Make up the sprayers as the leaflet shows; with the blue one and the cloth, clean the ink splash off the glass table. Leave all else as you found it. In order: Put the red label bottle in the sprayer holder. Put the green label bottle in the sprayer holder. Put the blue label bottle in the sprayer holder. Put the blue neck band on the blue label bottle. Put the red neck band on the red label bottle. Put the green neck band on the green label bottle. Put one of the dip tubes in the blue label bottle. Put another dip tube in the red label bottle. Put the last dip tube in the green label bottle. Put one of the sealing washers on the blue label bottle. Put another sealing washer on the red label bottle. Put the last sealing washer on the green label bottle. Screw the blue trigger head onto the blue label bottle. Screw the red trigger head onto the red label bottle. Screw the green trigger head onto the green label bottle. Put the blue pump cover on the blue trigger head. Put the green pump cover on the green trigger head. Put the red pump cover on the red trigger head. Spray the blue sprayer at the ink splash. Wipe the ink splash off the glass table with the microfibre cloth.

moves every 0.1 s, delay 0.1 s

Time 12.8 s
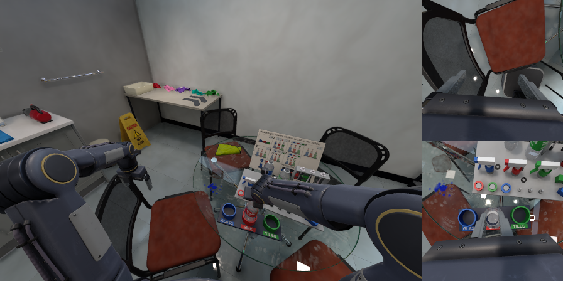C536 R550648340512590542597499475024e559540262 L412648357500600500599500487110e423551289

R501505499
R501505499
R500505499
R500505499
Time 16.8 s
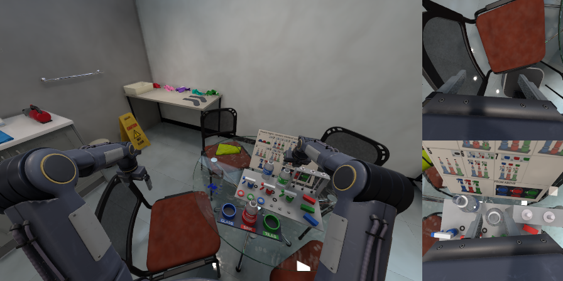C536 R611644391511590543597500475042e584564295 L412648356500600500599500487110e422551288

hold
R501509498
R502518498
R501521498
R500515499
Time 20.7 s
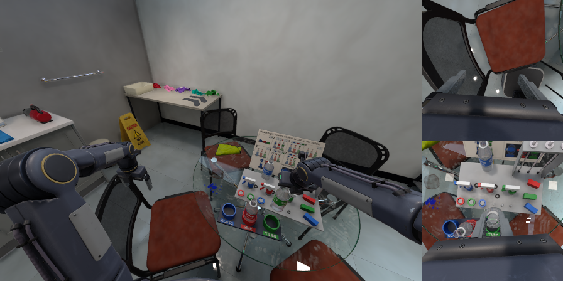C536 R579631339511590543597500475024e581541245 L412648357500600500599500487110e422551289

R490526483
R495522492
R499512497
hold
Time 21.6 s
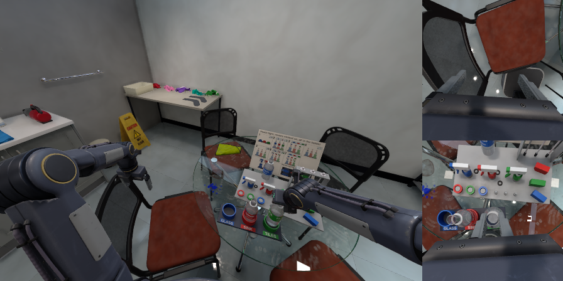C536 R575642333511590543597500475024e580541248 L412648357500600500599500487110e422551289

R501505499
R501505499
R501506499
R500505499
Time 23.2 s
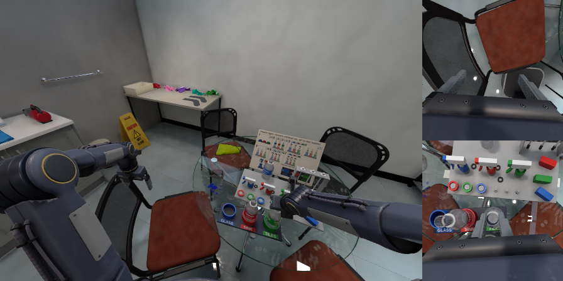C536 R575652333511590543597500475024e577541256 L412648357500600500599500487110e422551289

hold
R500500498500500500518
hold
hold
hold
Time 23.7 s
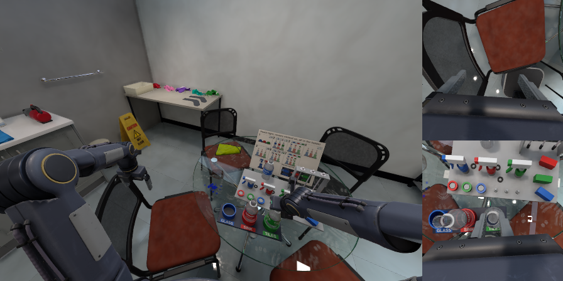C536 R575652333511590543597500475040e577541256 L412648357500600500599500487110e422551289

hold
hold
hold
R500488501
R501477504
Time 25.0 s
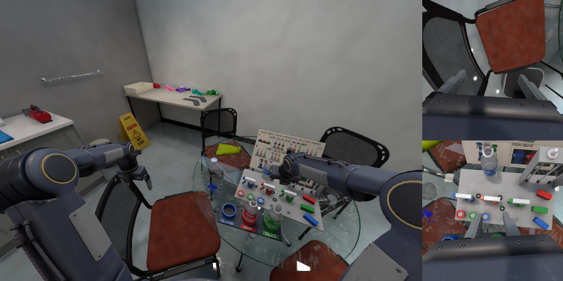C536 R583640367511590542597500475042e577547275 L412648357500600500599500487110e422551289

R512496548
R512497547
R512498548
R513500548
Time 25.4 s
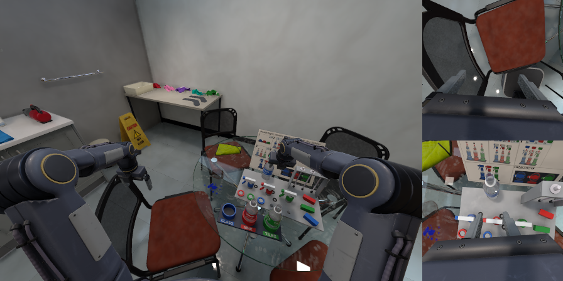C536 R588639388511590542597500475042e577557290 L412648356500600500599500487110e422551289

R512502546
R511504542
R509508533
R506510521
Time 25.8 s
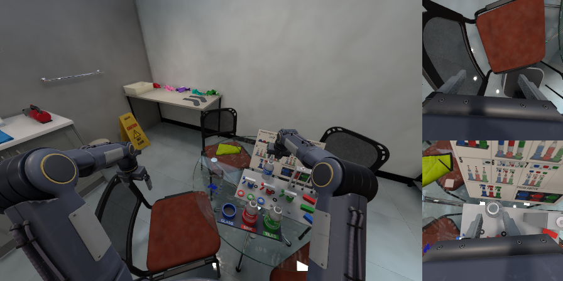C536 R593642406511590542597500475042e578571305 L412648356500600500599500487110e422551288

R503506511
hold
hold
hold
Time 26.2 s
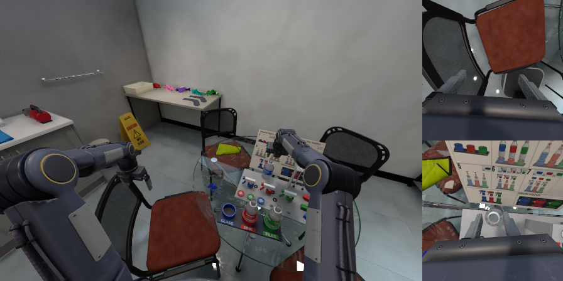C536 R593644409511590542597500475042e578575307 L412648356500600500599500487110e422551288

R500509499
R500518498
R501521498
R501516499
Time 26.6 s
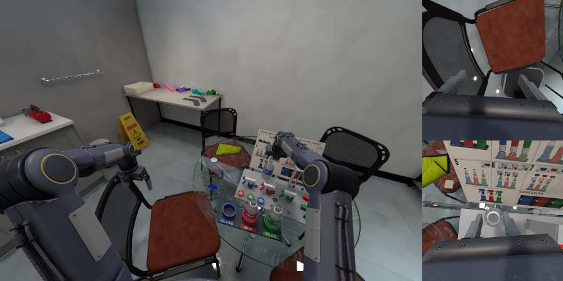C536 R594650409511590543597500475042e578576308 L412648356500600500599500487110e422551288

R500509499
hold
hold
R500499499500499500477
R500499499
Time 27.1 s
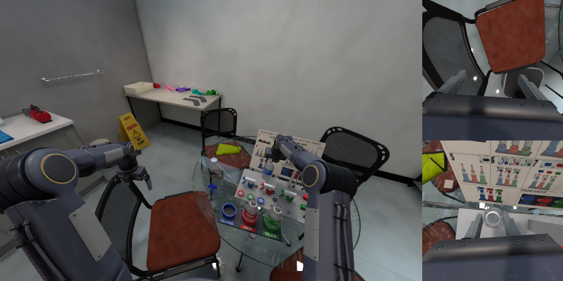C536 R594652409511590543597500475042e578577309 L412648356500600500599500487110e422551288

R500499499500500500500
hold
hold
hold
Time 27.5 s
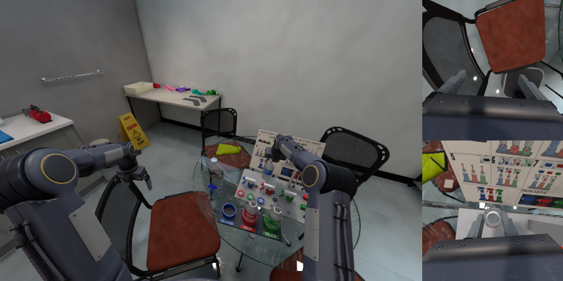C536 R593652409511590543597500475025e578577309 L412648356500600500599500487110e422551288

hold
hold
R500499499500500500493
hold
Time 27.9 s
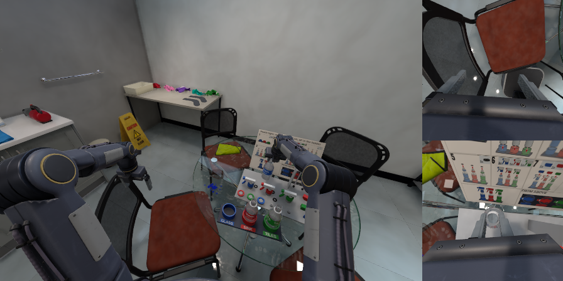C536 R593652409511590543597500475025e578577309 L412648356500600500599500487110e422551288

R500499499500500500504
hold
hold
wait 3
R500487498
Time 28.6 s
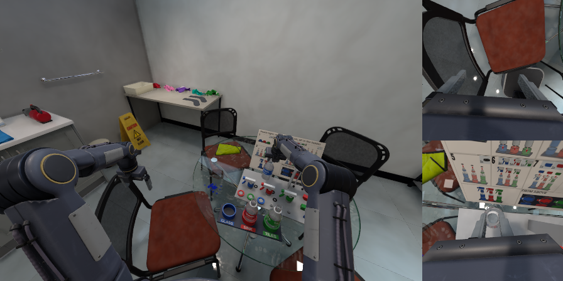C536 R593652409511590542597500475025e578577309 L412648356500600500599500487110e422551288

R498474496
R491461490
R482460483
R474464476
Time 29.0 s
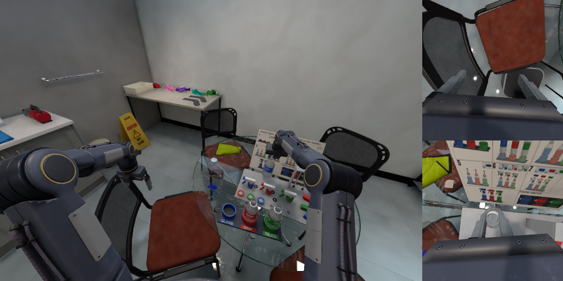C536 R591641406511590542597500475025e576569303 L412648356500600500599500487110e422551288

R468473470
R465482467
R463488466500500500500
R462492465
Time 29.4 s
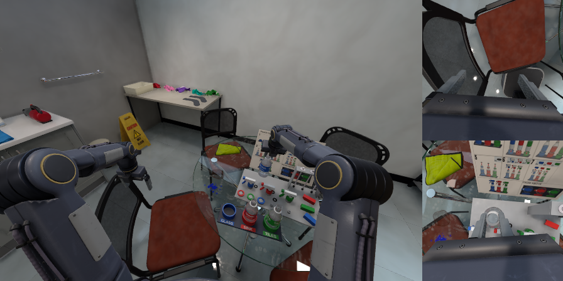C536 R577631394511590543597500475025e570556291 L412648356500600500599500487110e422551288

R461495464
R461497464
R462499465
R462501465
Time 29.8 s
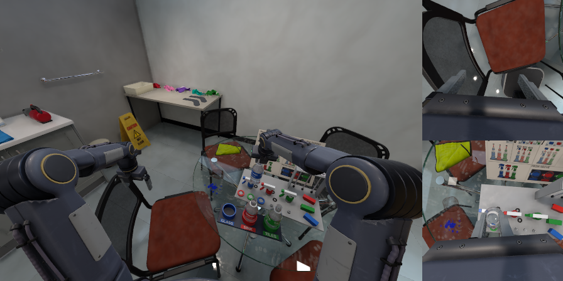C536 R560629379511590543597500475025e565547280 L412648356500600500599500487110e422551289

R462503464
R462504464
R462505465
R463508466
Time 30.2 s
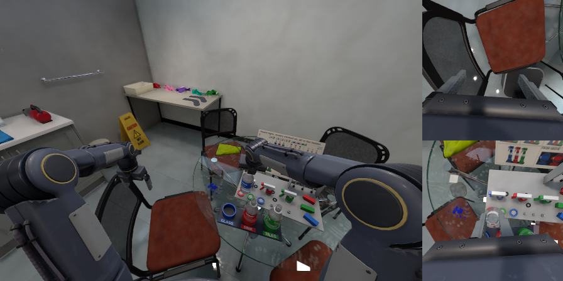C536 R544631364511590543597500475025e560543272 L412648357500600500599500487110e423551289

R463510466
R467514469
R473518474
R483519483
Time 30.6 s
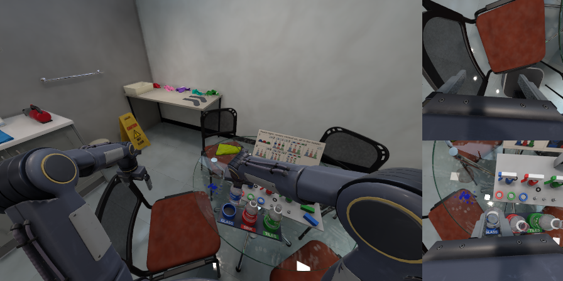C536 R529637351511590543597500475025e553541268 L413648357500600500599500487110e423551289

R491516491
R498509496
R500503498
hold
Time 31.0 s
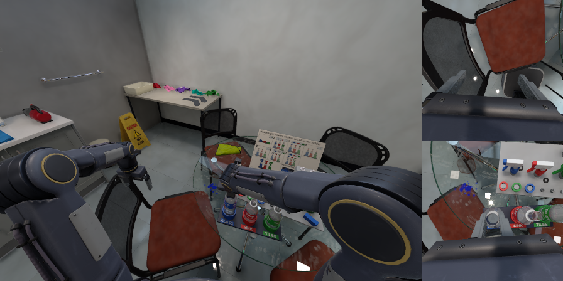C536 R525642348511590543597500475025e550542269 L413649357500600500599500487110e423551289

hold
hold
R501501499
R501503499
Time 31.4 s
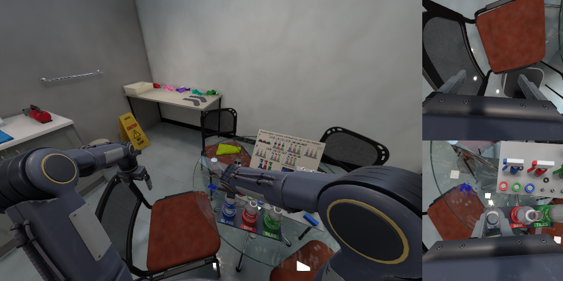C536 R525643348511590543597500475025e550542269 L413649357500600500599500487110e423551289

R501505499
R501505499
R501505498
R501505498
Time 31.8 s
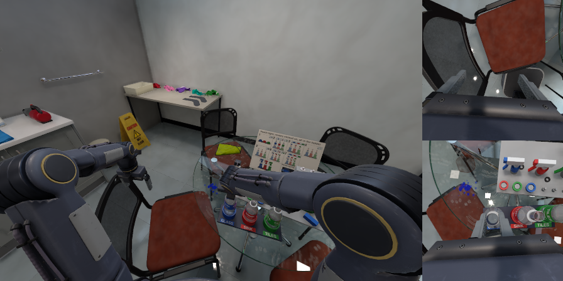C536 R525645348511590543597500475025e549542270 L413649357500600500599500487110e423551289

R500505499
R500505499
R501505499
R501504499
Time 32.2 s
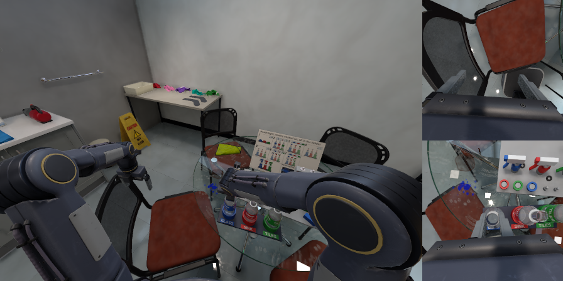C536 R525648347511590543597500475025e547543271 L413649357500600500599500487110e423551289

R501504499
R501505499
R501505499
R501505499
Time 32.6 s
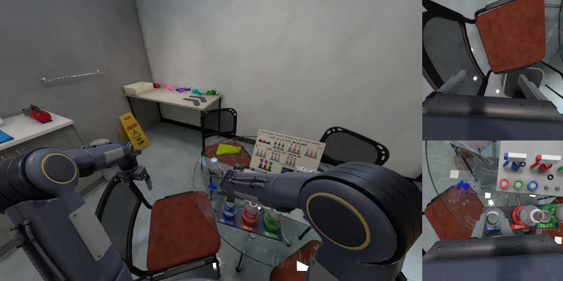C536 R525650348511590543597500475025e546543272 L413649357500600500599500487110e423551289

R500505499
R500504498
hold
hold
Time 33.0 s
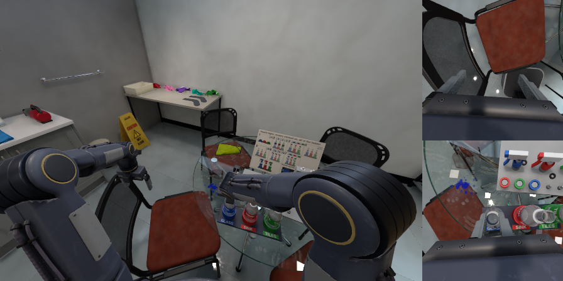C536 R525652348511590543597500475025e545544273 L413649357500600500599500487110e423551289

hold
hold
R501500499500500500518
hold
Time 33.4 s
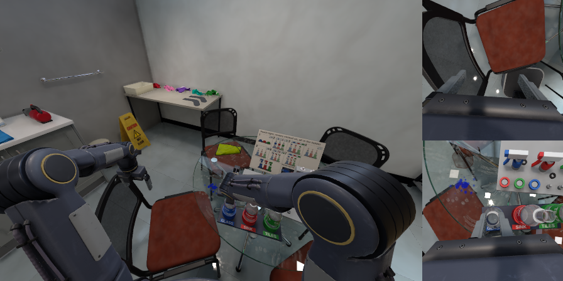C536 R525652347511590543597500475025e544544273 L413649357500600500599500487110e423551289

hold
R501499499
hold
hold
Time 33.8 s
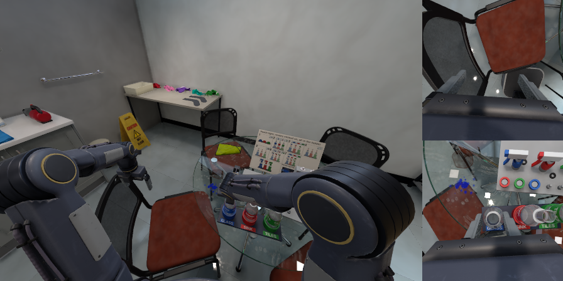C536 R525652347511590542597500475043e545544273 L413649357500600500599500487110e423551289

hold
hold
R501488499
R502478501
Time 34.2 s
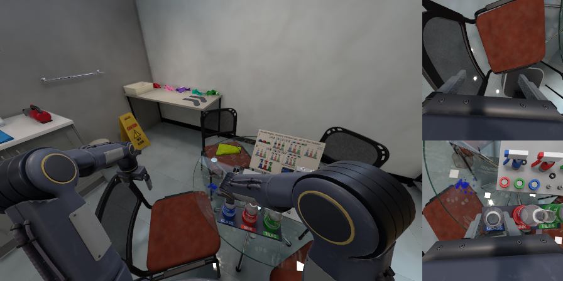C536 R525652347511590542597500475043e546544273 L413649357500600500599500487110e423551289

R508477506499498499500
R515485512496494498500
R524498518493489497500
R531509521490485497508
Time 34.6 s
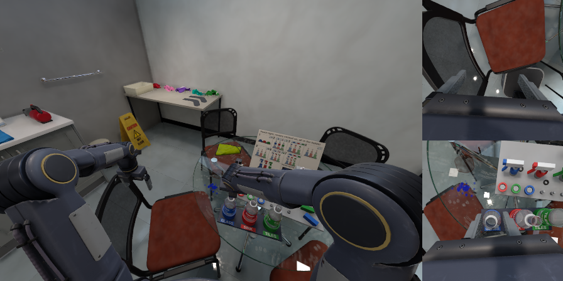C536 R529644352510591539598497481043e554544274 L413649357500600500599500487110e423551289

R537518520488482496500
R541523519488479496500
R543526515488477497500
R543528511488477498500
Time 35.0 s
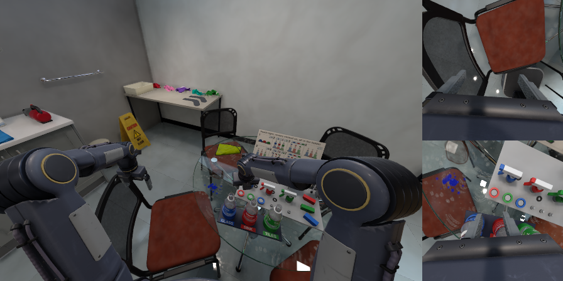C536 R545653360507597525599490510047e566551287 L412649357500600500599500487110e423551289

R542530507488478499500
R542533505488477500500
R538536501488478501500
R534538498490480501500
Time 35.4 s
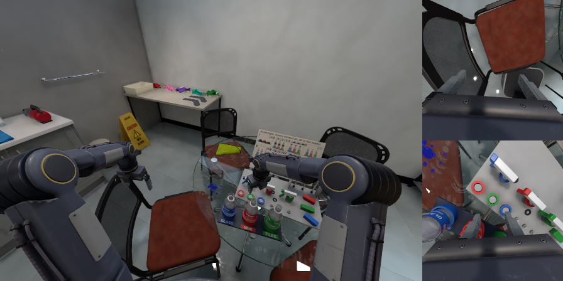C536 R563666364502600508590495543051e578564298 L412648356500600500599500487110e422551289

R523533498494486501500
R512526498
R505514498499498500500
R502504499
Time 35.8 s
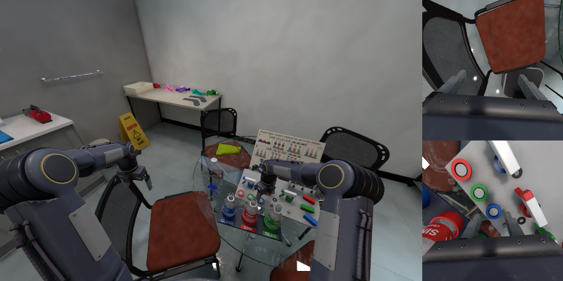C536 R571680363500600500582500558051e582571303 L412648356500600500599500487110e422551288

hold
hold
R500508498
R501517497501501499500
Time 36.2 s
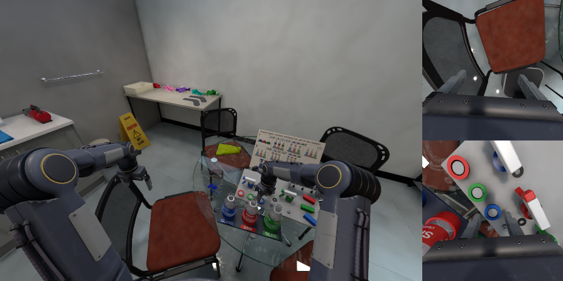C536 R571680363500600500581500558051e582572304 L412648356500600500599500487110e422551288

R501519498
R500515499
R500508499
hold
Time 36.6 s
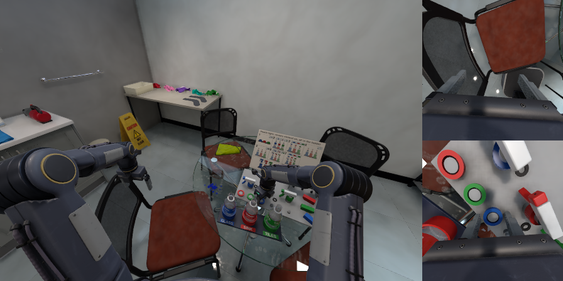C536 R572688363501600500582499558051e582575306 L412648356500600500599500487110e422551288

hold
R501499499500500500485
hold
hold
hold
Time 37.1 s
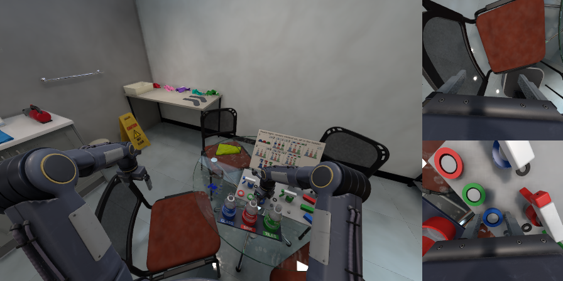C536 R572688362501600500582499558040e582575306 L412648356500600500599500487110e422551288

hold
hold
R500499500500500501494
hold
hold
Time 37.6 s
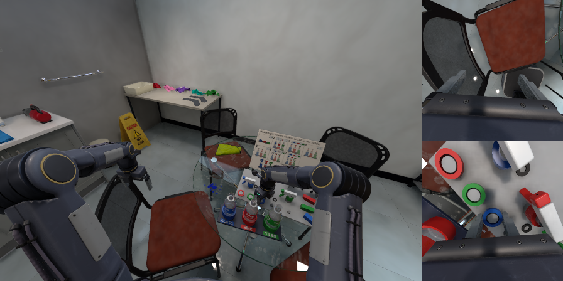C536 R572688363500600500582500557039e582575306 L412648356500600500599500487110e422551288

hold
R500486499
R499472498
R495458497
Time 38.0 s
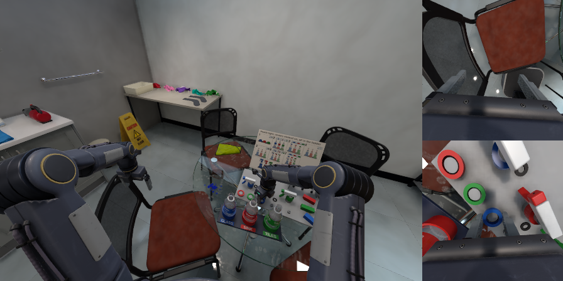C536 R572682363500600501582500557039e582572303 L412648356500600500599500487110e422551288

R490452495
R482452493
R473455490
R466460487
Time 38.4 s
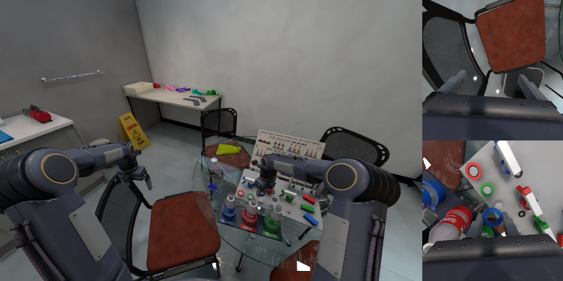C536 R564662360500600501582500558039e579561295 L412648356500600500599500487110e422551289

R462465485
R458469485
R456473484
R454477483
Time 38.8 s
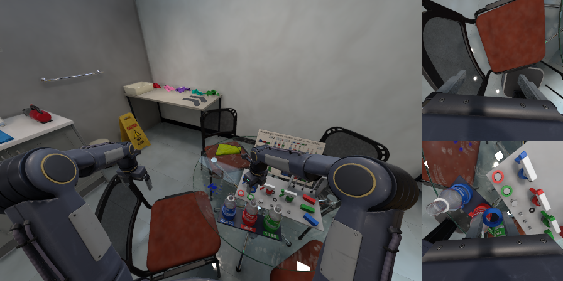C536 R546649354500600501582500558039e573554289 L412648356500600500599500487110e422551289

R455481483
R457486483
R463492486
R476503490500500500500
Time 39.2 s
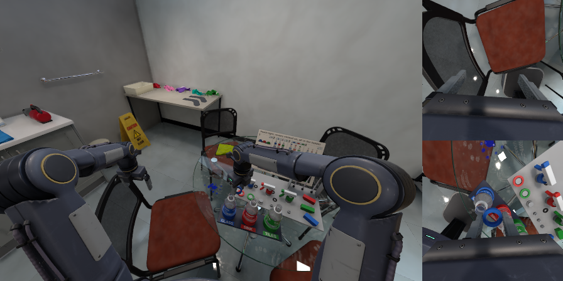C536 R528643347500600501582500557039e566551286 L413648357500600500599500487110e423551289

R487510494
R495508497
hold
hold
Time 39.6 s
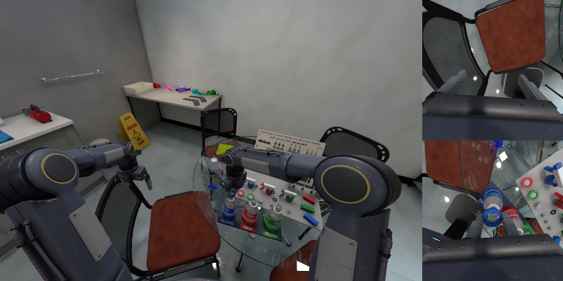C536 R525646346500600500582500558039e564552288 L412649356500600500599500487110e423551289

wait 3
R502500499
hold
R501499499
hold
hold
R501501499
R501503499
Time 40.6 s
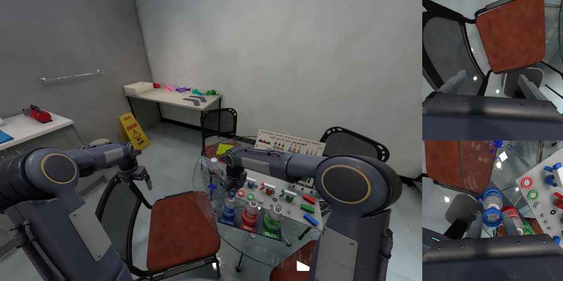C536 R525646346500600500582500558039e564552287 L412648356500600500599500487110e423551289

R501505499
R501505499
R501505499
R501506499
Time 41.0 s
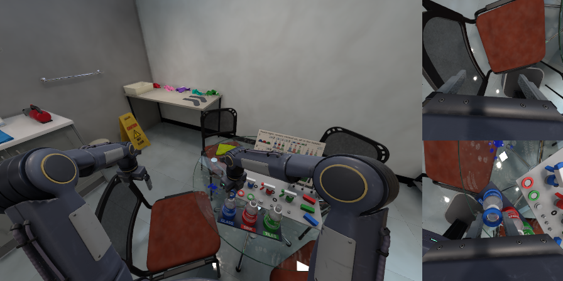C536 R525648346500600500582500558039e564552288 L412649356500600500599500487110e423551289

R501506499
R501505499
R500505499
R500505499
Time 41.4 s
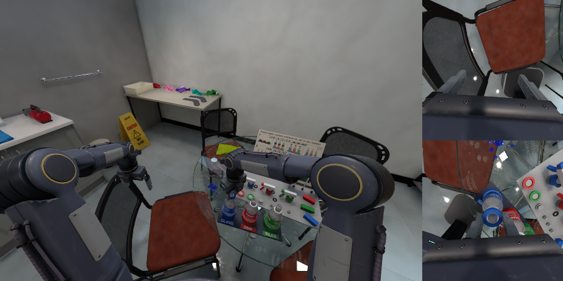C536 R525651346500600500582500558039e563553290 L412649356500600500599500487110e423551289

R501505499
R501505499
R501505499
R501505499
